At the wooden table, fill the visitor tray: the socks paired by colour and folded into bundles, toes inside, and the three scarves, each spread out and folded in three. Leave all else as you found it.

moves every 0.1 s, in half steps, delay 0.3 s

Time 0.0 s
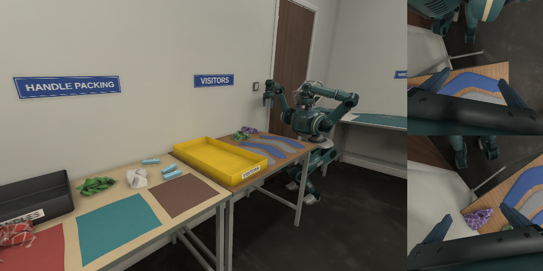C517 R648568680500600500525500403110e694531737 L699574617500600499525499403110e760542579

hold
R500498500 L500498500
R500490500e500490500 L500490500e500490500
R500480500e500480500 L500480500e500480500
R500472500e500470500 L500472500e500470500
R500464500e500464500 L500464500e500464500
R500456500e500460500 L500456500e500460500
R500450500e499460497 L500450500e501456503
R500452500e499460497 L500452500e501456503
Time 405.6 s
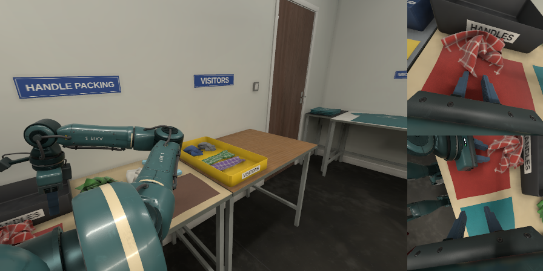C517 R393583359486599498438493578041e471543381 L343621353453563562579500561030e317554277

L494500508
L496498505
hold
hold
hold
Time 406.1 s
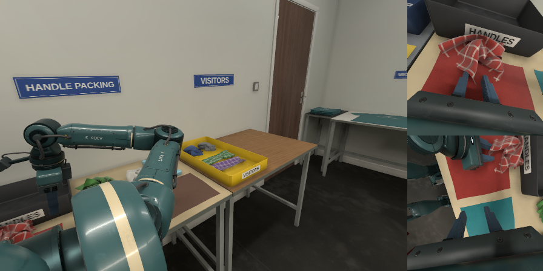C517 R393583359486599498438493578041e471543381 L341621355453563562579500561030e317553277

L499500502500500500496
L499500504500500500486
L499500504
L499500504500500500483
hold
hold
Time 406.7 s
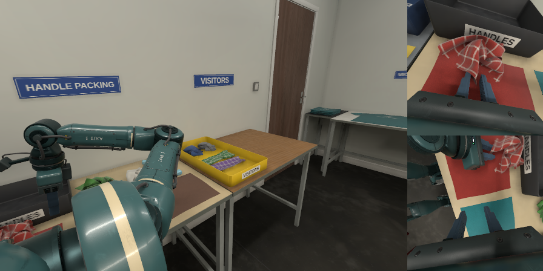C517 R393583359486599498438493578041e471543381 L341621356453563562579500561016e317553278

hold
hold
L499500502
hold
hold
hold
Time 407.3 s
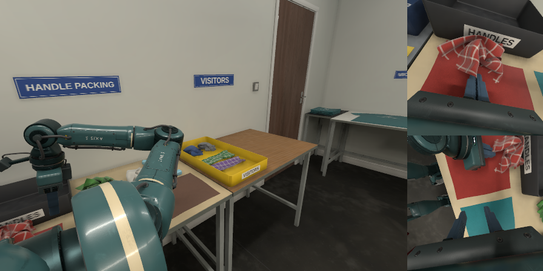C517 R393583359486599498438493578041e471543381 L341621356453563562579500561002e317554278

L500490500
L500478500
L499470502
L498466503
L495460506497504500500e494466488
L494456508496510499500e490460480
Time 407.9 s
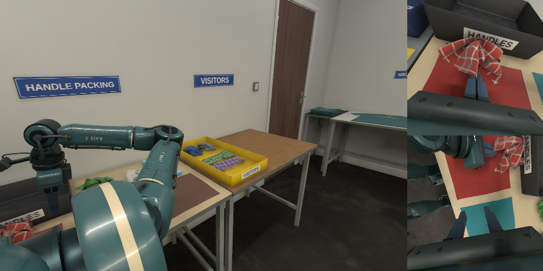C517 R393583359486599498438493578041e471543381 L341618357453563562579500561002e317551277

L493450510494518498500e486460472
L493448510494522495500e484458465
L496470505495514496500
L499490502
hold
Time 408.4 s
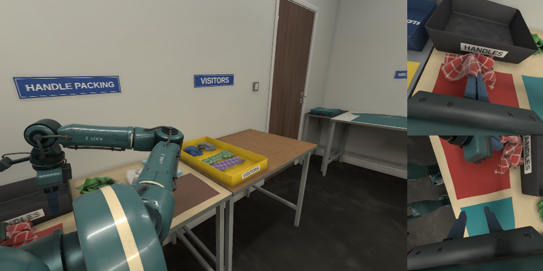C517 R393583359486599498438493578041e471543381 L339605359460566564585500553002e314541271

hold
hold
hold
L500502500
L500504500
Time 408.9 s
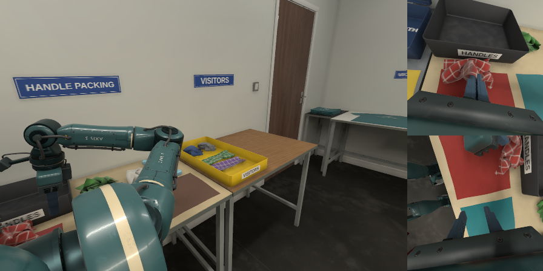C517 R393583359486599498438493578041e471543381 L339603359463567564587500549002e314540270

hold
hold
hold
L498472506500514500500
L494444511497528500500
L490434510497532500500
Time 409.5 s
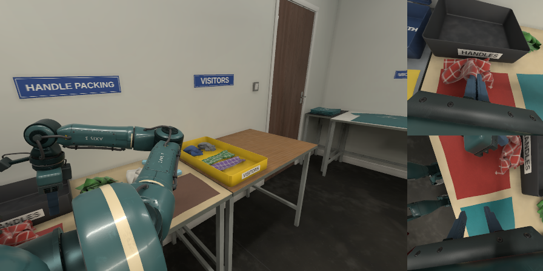C517 R393583359486599498438493578041e471543381 L339603359463567564587500549002e314541270

L491436511498532499500e490462457
L491438511498530499500
L494438508497530500500
L495440506497530500500
L495440506498532499500
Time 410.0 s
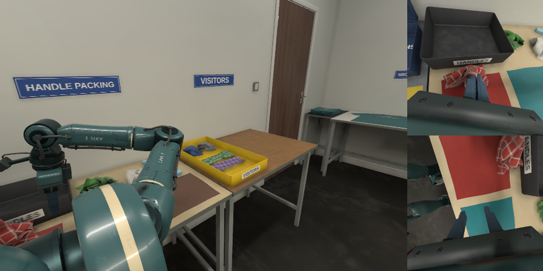C517 R393583359486599498438493578041e471543381 L336587362483569571597500524002e312531260

L496442505500532500500
L498444503500532500500
L498446503499534502500
L498446503499536502500
L498446503499536502500
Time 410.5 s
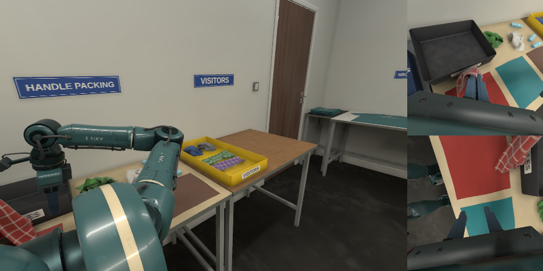C517 R393583359486599498438493578041e471543381 L335572363502570572600500497002e310528253

L498448503500534500500
L500448503500534500500
L500448503500532500500
L499446502502530501500
L500448500503528500500e511492521
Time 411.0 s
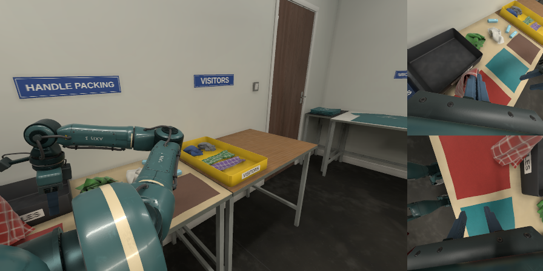C517 R393583359486599498438493578041e471543381 L335557364525570567594500466002e310531256

L501446498502526497500e514486524
L504446498502522497500
L506446495501520498500
L508446493501520498500
L510446490503520500500
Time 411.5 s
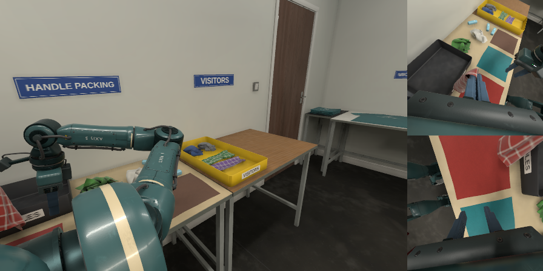C517 R393583359486599498438493578041e471543381 L335542364543569559581499442002e313529262

L511448489503520500500
L513448487502518497500
L514446485502516497500
L515446484502514497500
L517450485502514497500
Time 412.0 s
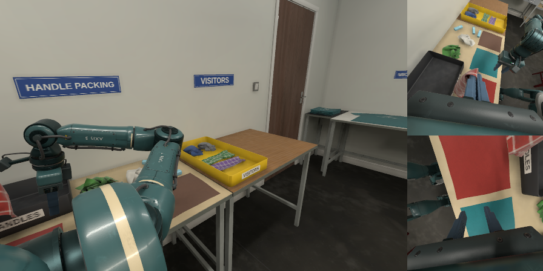C517 R393583359486599498438493578041e471543381 L338526361555567550568500426002e319524269

L512470491
hold
hold
hold
hold
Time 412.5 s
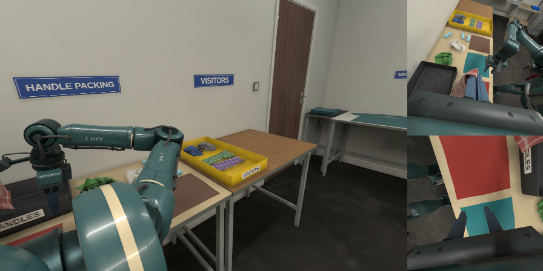C517 R393583359486599498438493578041e471543381 L341516358561565546561500421002e323520271

hold
hold
hold
hold
hold
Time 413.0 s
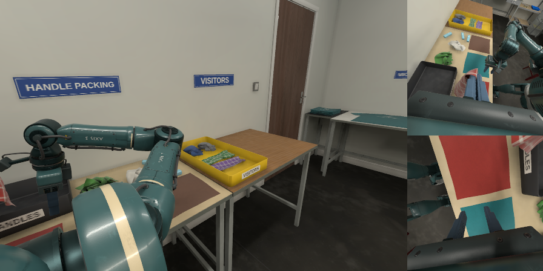C517 R393583359486599498438493578041e471543381 L341516358561565546561500421002e322520271

B500498500
B500496500
B500495500
B500494500
B500493500
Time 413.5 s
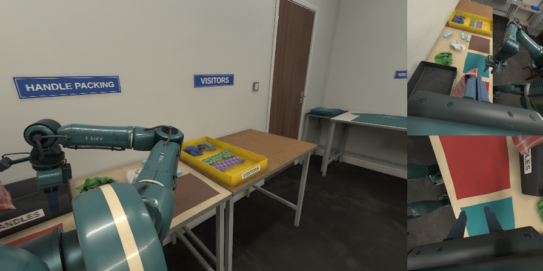C517 R394583360486599498438493578041e472543382 L342516359561565547561500421002e323520272

B500491500
B500490500
B500489500
B500487500
B500486500
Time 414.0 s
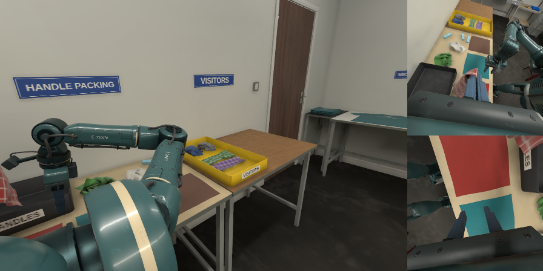C517 R397583362486599498438493578041e475543384 L345516361561565546561500421002e326520275

B500485500
B499484499
B499482499
B500481500
L500500500 B500480500
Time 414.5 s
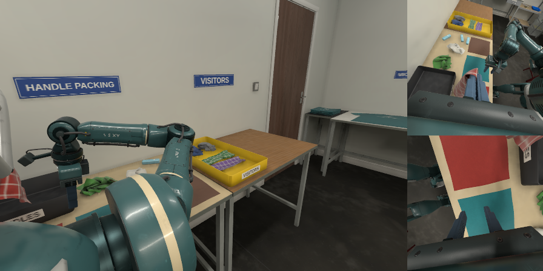C517 R403583367486599498438493578041e481543389 L351516366561565546561500421002e333520279

B500479500
B500478500
B500477500
L500500500 B500476500
B500474500
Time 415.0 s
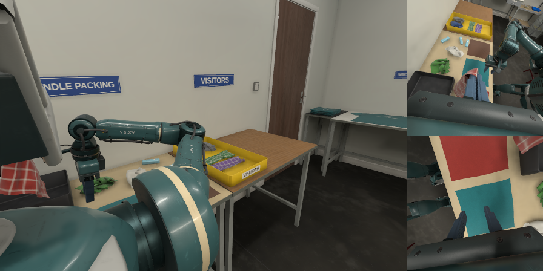C517 R412583373486599498438493579041e490543396 L359516372561565546561500421002e342520286

B500473499
B499472499
B499472500
B500471500
B500470500
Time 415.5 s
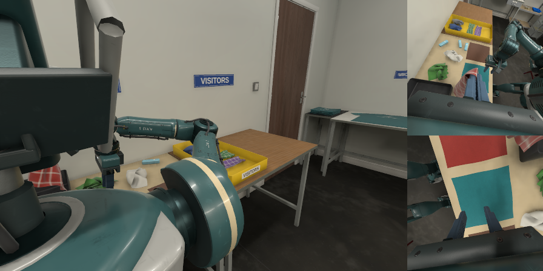C517 R423583382486599498439493579041e502543405 L371516381561565546561500421002e353520295

B500468500
B500468500
B500467499
B499466499
B499466500
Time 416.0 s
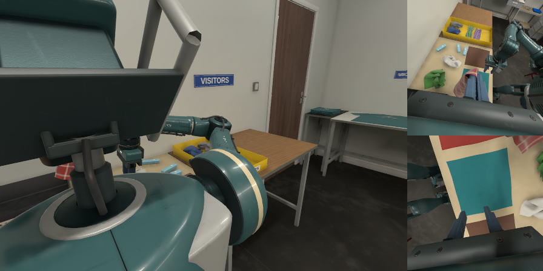C517 R436583392486599498439493579041e515543415 L384516391561565546561500421002e366520306

B500465500
B500464500
B500463499
B499463499
B499463500
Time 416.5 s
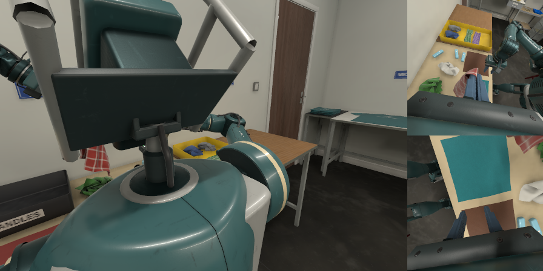C517 R451583404486599498439493579041e531543427 L399516403561565546561500420002e382520318

B500462500
B500461500
B500461499
B499461499
B499461500
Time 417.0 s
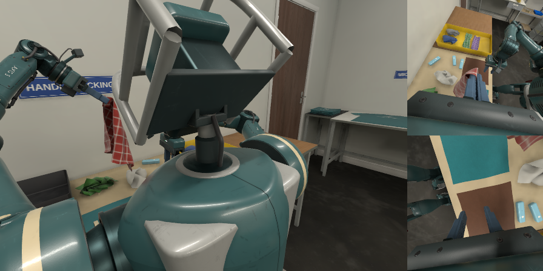C517 R470583418486599498439493579041e548543440 L417516417561565546560500420002e398520331

B500460500
B500460500
B500459499
B499459499
B499459500
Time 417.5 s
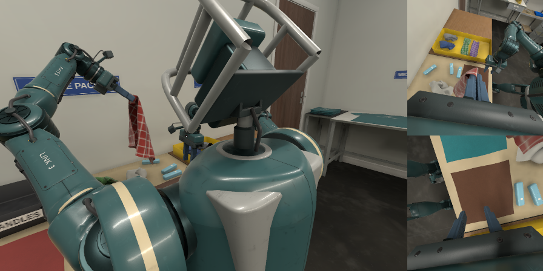C517 R485583430486599498439493579041e565543453 L433516429561565546560500420002e416520344

B500459500
B500459500
B500460499
B500460499
B499459500
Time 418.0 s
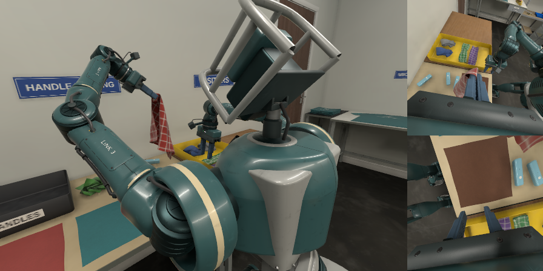C517 R504583444486599498439493579041e583543467 L451516443561565546560500420002e434520358

B499459500
B500460500
B500460499
B500460499
B499461500
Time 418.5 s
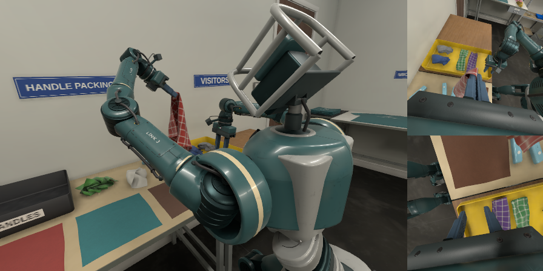C517 R523583459486599498439493579041e601543480 L471516459561565546560500420002e452520372

B499461500
B500461500
B500462499
B500462499
B499463500
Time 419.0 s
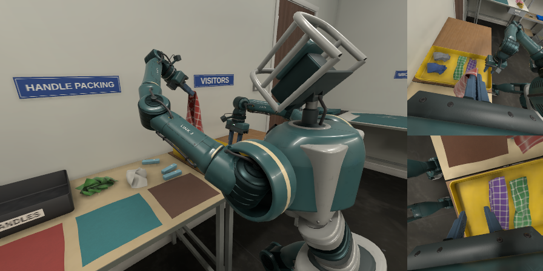C517 R541583472486599498439493579041e619543493 L489516472561565546560500420002e469520385

B499463500
B500464500
B500465500
B500465499
B500466499
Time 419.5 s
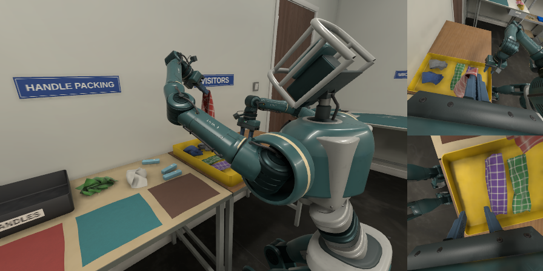C517 R556583484486599498439493579041e635543506 L504516483561565546560500420002e485520398

B500467500
B499468500
B499468500
B500469500
B500470500
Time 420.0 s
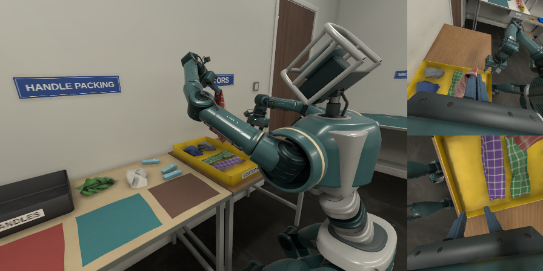C517 R571583495486599498440493579041e650543517 L519516495561565546560500420002e500520409

B500471499
B500472499
B500473500
B499475500
B499476500
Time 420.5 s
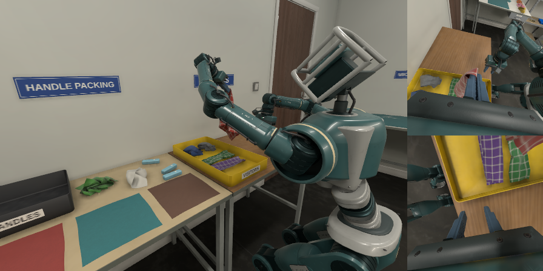C517 R584583505486599498440493579041e664543527 L532516505561565545560500420002e513520420

B500476500
B500477500
B500478499
B500480499
B500481500
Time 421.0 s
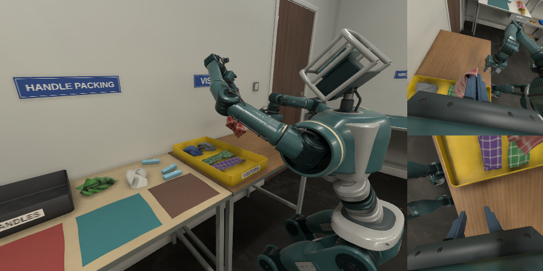C517 R595583514486599498440493579041e675543535 L543516513561565545560500420002e524520428

B500482500
B500483500
B500484500
B499486500
B499487500
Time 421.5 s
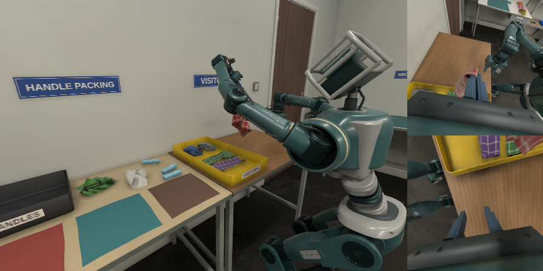C517 R605583521486599498440493580041e683543541 L553516521561565545559500420002e532520434

B500488500
B500489500
B500491500
B500493500
B500494500
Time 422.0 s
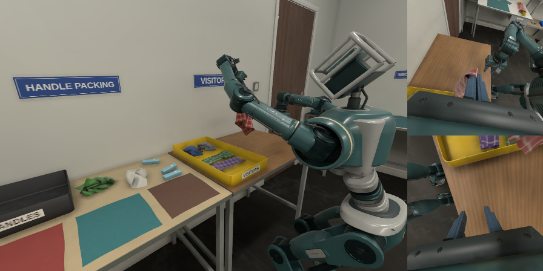C517 R610583525486599498440493580041e689543545 L558516524561565545559500420002e538520438

B500495500
B500496500
B500497500
hold
B501498500
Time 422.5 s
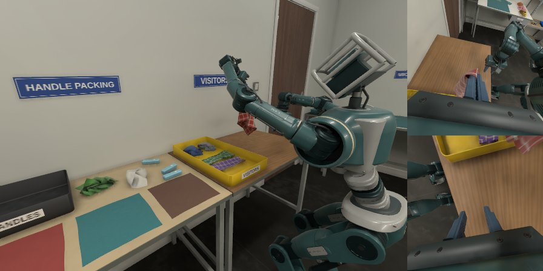C517 R613583527486599498440493580041e691543547 L561516527561565545559500420002e541520440

B502494500
B504489500
B506484500
B508480500
B510475500
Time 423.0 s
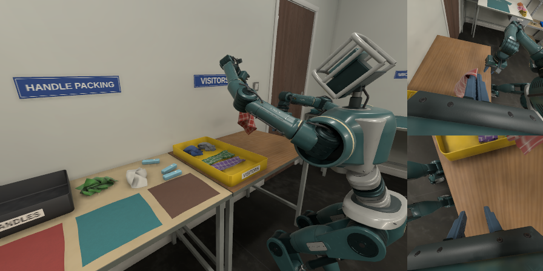C517 R614583528486599498440493580041e693543550 L562516528561564545559500420002e542520443

B511471500
B512469501
B513467501
B513465500
B514464500
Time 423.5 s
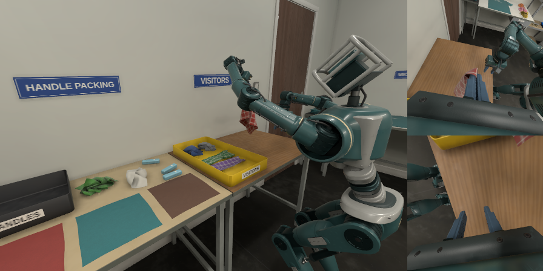C517 R622583541486599498440493580041e701543563 L570516540561565545559500420002e550520456

B514464501
B514465501
B513466500
B512468500
B511471500
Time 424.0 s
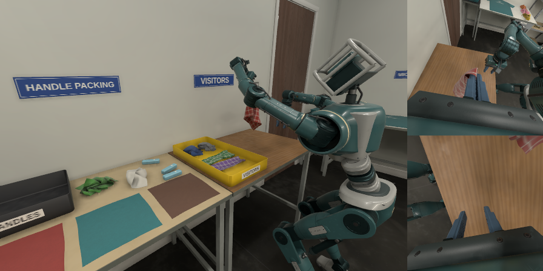C517 R633583560486599498440493579041e711543581 L581516560561565546560500420002e561520473

B510474501
B508478501
B507483500
B505488500
B503492500
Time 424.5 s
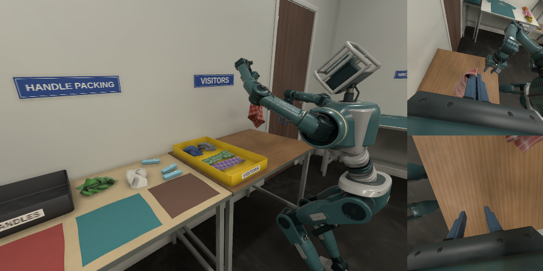C517 R641583573486599498439493579041e720543595 L589516573561565546560500420002e570520487

hold
hold
hold
hold
hold
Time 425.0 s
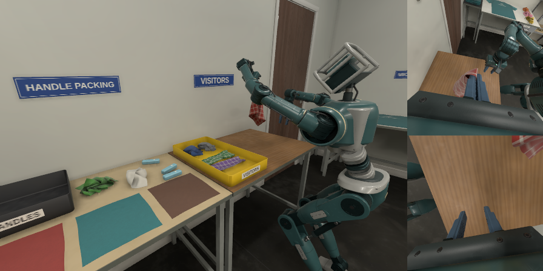C517 R644583578486599498439493579041e722543598 L592516577561565546560500420002e572520491

hold
hold
hold
hold
hold
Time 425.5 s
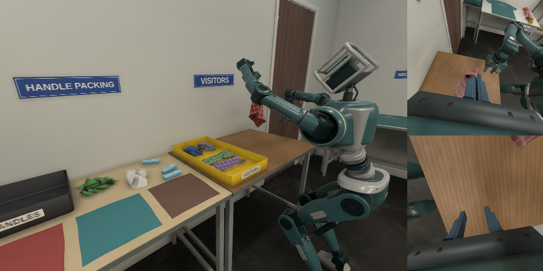C517 R644583578486599498439493579041e722543598 L592516577561565546560500420002e572520491

hold
hold
hold
hold
hold
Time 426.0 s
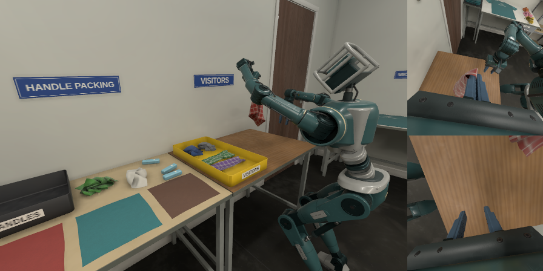C517 R644583578486599498439493579041e722543598 L592516577561565546560500420002e572520491

hold
hold
hold
hold
hold
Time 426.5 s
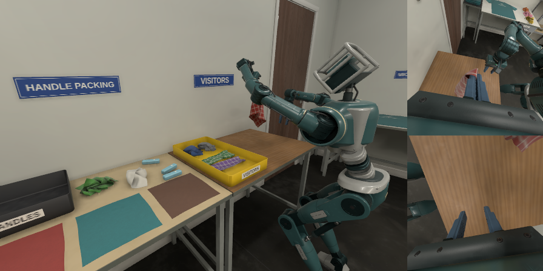C517 R644583578486599498439493579041e722543598 L592516577561565546560500420002e572520491

hold
hold
hold
hold
hold
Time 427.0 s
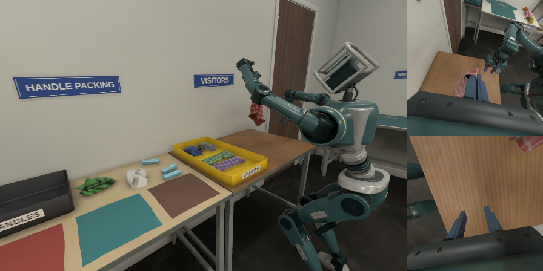C517 R644583578486599498439493579041e722543598 L592516577561565546560500420002e572520491

hold
hold
hold
hold
hold
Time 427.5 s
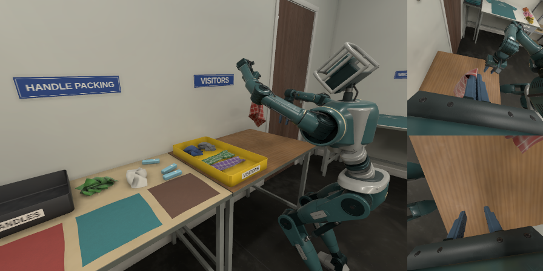C517 R644583578486599498439493579041e722543598 L592516577561565546560500420002e572520491

hold
hold
hold
hold
hold
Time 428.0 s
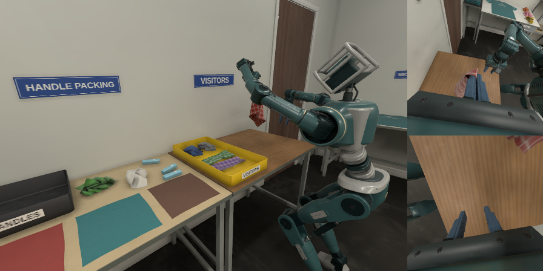C517 R644583578486599498439493579041e722543598 L592516577561565546560500420002e572520491

hold
R498498499495500504500 L502502494496488505500
R498496499491500508500 L506504489494476508500
R498496499490500510500 L507504488494474508500
R497496498490500510497 L506506489492474507500
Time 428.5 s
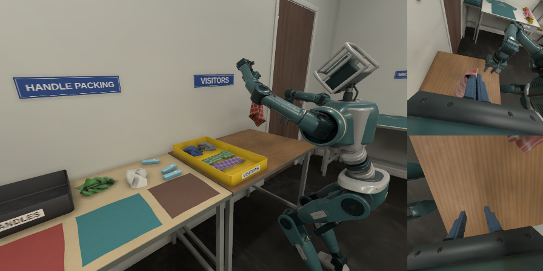C517 R644583578485599496439494579041e723544598 L592516577559566547563500422002e571520489

R496498499490500510500 L504506488490472507500
R497498498491498508500 L504506488491472508500
R495496496491498508500 L506504489492474507500
R495496496488500509500 L506506489491474506500
R495498496488500509500 L506506489491474506500
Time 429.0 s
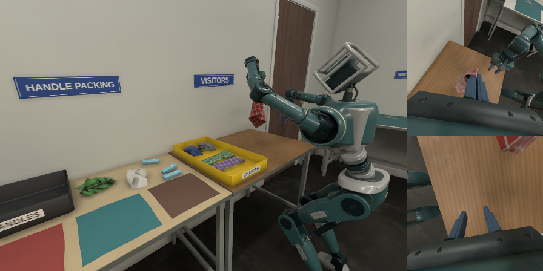C517 R643582577476596486439496579038e727547598 L594517573539574555582500443002e569516480

R494498498490500510500 L506506489491474506500
R494496498493500510500 L504506488491476506500
R495496496491500508497 L504506488491476506500
R495498496491500508497 L506506489492474504500
R495498496490500510500 L506504489492474504500
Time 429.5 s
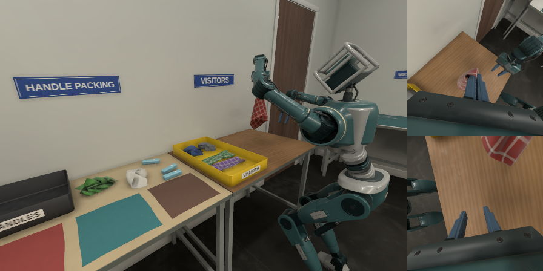C517 R642581576468592478440498580038e730549598 L595519571523580556593500462002e570510476

R495498496492500511500 L506506489490476503500
R492498497493500510500 L506506489492478501500
R492498497491498508500 L504506491493476502500
R492498497491500508500 L504504491493476502500
R492498497492500511500 L506506489492476501500e518478496
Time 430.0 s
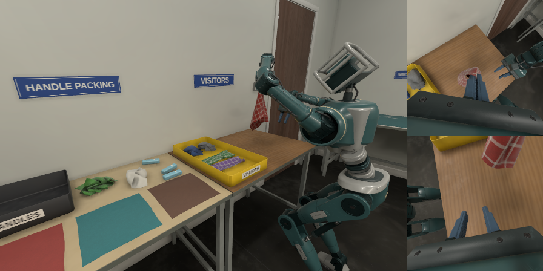C517 R640580575460587471440499580035e733552598 L597520568508585552599500485002e574505474

R494498495492500511500 L506506489490476500500e520478497
R492498494493500510500 L506506489491476498500
R491498496493500510497 L504506491491474498500
R490500497493500510497 L504506491490474500500
R490500497493500510500 L506506489490474500500
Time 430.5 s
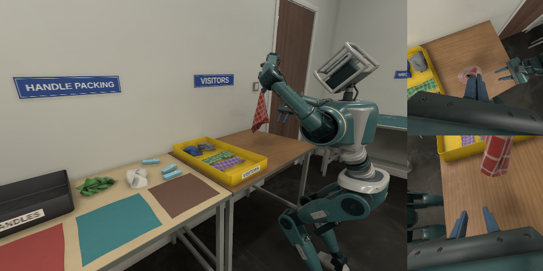C517 R638580574453580464440500580035e736555597 L598522565497589546600500508002e578500474

R488498496493500510500 L506506489491474498500
R488498496492500511500 L506506489491474498500
R489498494492500511500 L504506491490474497500
R489498494493500510500 L504506491490474497500
R486498495493500510500 L504506491491474496500
